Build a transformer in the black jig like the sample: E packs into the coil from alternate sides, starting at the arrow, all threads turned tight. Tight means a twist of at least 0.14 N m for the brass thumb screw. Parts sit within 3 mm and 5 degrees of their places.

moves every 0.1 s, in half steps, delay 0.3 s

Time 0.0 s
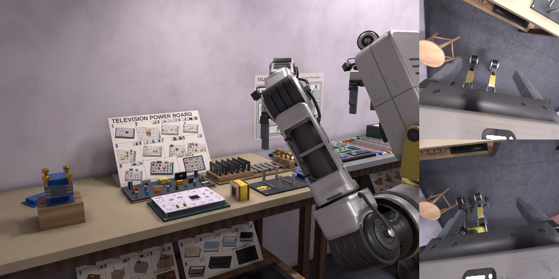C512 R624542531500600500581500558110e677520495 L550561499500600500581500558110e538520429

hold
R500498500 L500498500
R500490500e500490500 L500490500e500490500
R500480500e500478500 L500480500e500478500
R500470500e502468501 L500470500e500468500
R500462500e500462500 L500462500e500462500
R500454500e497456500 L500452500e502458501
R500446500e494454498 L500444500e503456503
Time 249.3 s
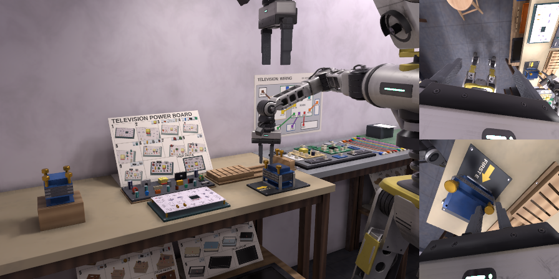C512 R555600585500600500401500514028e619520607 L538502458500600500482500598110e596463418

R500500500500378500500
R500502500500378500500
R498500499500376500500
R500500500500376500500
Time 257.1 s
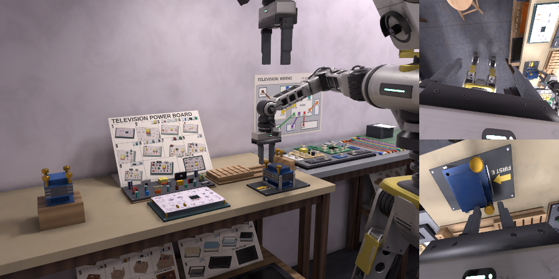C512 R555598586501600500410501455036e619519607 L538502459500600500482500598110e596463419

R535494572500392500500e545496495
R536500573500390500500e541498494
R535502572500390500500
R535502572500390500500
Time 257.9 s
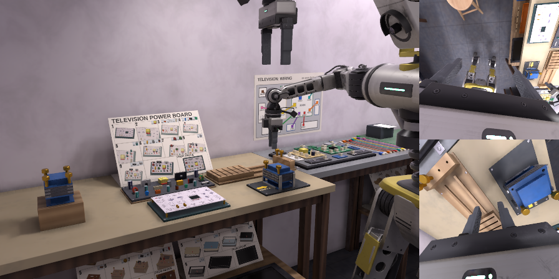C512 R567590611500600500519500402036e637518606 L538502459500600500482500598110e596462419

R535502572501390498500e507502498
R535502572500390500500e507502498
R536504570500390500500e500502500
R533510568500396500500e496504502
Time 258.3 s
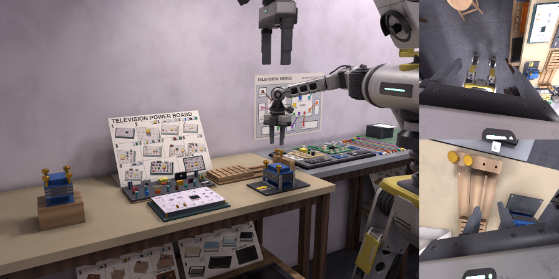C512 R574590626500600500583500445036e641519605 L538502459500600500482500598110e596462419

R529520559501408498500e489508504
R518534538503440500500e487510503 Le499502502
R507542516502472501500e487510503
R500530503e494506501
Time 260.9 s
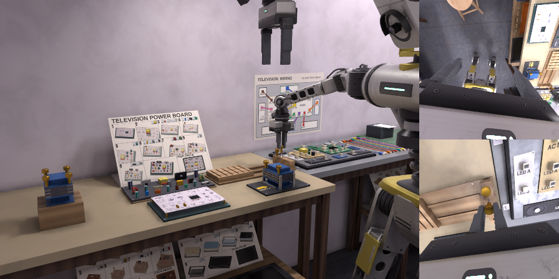C512 R583598647501600500589499546018e637521606 L538502459500600500482500598110e596462418

R493474397500442500500
R492494383497436500500e537498486
R488502378497432500500e527500489
R488504378497432500500e516500493
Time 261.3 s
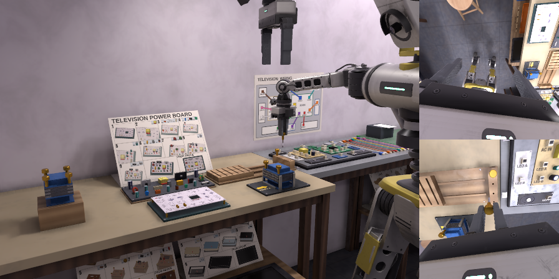C512 R583582633500600501574499567018e648517603 L538502459500600500482500598110e596462418

R490504376498432499500e511498496
R491504374498432499500e497498500
R490502376497432500500e486498504
R490502379497432500500e477500510
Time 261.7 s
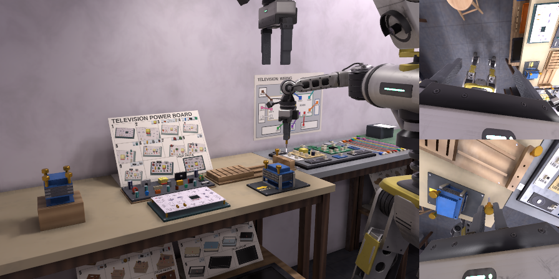C512 R581582611500600501540499592018e652517602 L538502459500600500482500598110e596462419

R490508389499438502500e469502513
R489516406499448502500
R491530444498468499500
R492536478498486499500
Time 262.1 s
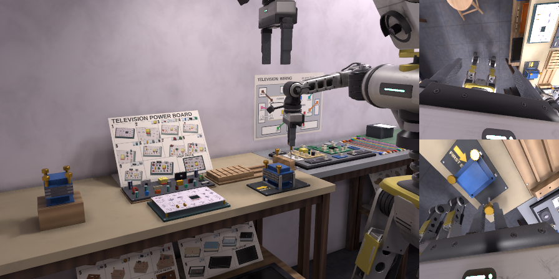C512 R580583585500600501491499600018e650516603 L538502459500600500482500598110e596463419

R495526496
hold
hold
R502500501
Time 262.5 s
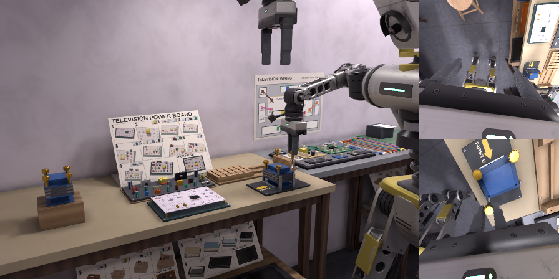C512 R578589575500600500471500596018e642516605 L538502459500600500482500598110e596462419

hold
R500506500
R498510499
R498512499
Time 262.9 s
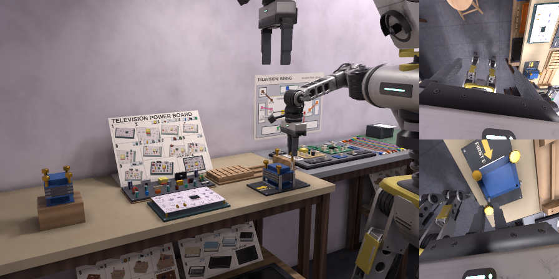C512 R579589575500600500472500596018e641516605 L538502459500600500482500598110e596462419

R500510500
R500510500
R500512500
R500512500
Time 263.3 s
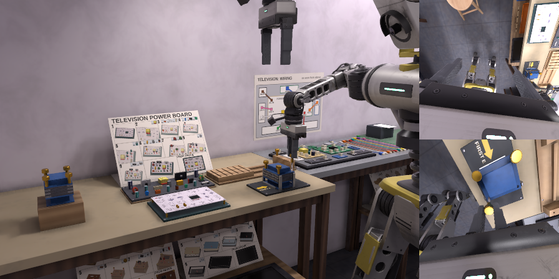C512 R578592575500600500472500596018e640516605 L538502459500600500482500598110e596462419

R500510500
R500510500
R500512500
R500512500
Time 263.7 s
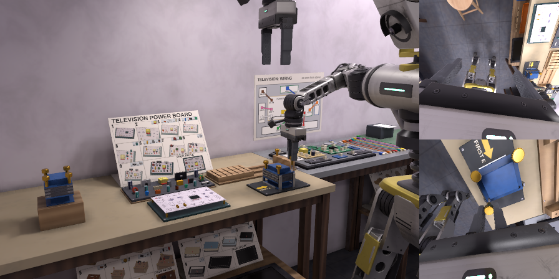C512 R578594575500600500472500596018e640516606 L538502459500600500482500598110e596462419

R500512500
R500510500
R500510500e497510500
R500512500e499506502
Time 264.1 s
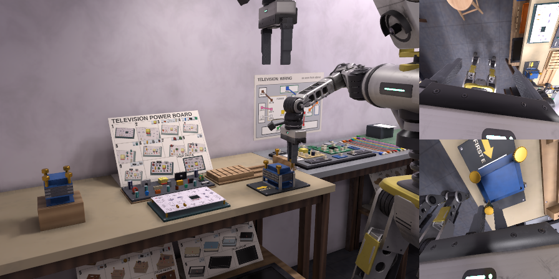C512 R578596575500600500472500596018e638516606 L538502459500600500482500598110e596462419

R500512500
R500508500
hold
R500500500
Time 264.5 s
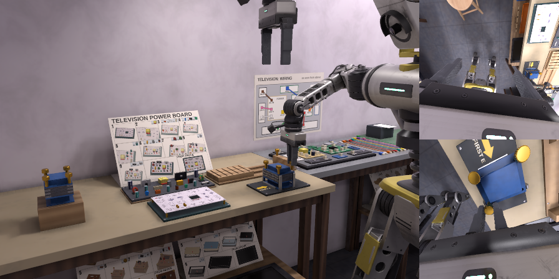C512 R578599575500600500472500596019e638517606 L538502459500600500482500598110e596462419

hold
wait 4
R498500499500550500500
R498500499500600500500e500508500
R500500500500622500500
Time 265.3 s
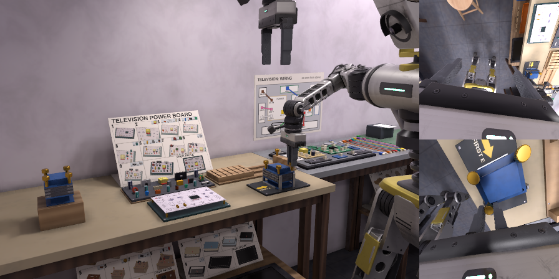C512 R578599575500600500472500596018e637517606 L538502459500600500482500598110e596462419

R500500500500622500500e506512499
R500500500500624500500
R498500499500624500500e504510501
R498500499500624500500
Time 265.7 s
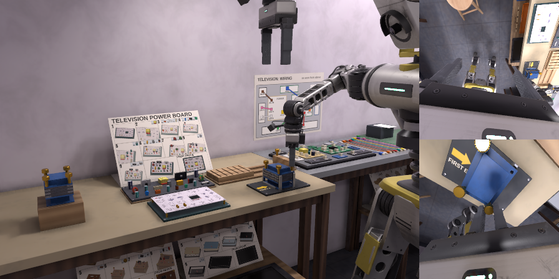C512 R578599575500600500539500592018e638518606 L538502459500600500482500598110e596462419

R498500499500622500500e507512498
R498500499500622500500
R500500500500624500500e507516498 Le500500500
R500500500500624500500
